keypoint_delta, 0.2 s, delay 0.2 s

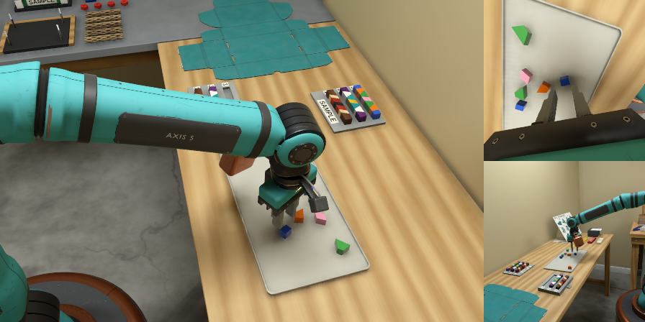R 82 704 514, 0 100 1, -71 1 -70, 29. Camera 758, 0 73 69, 100 0 0

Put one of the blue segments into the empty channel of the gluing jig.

R505506491499501497500500496
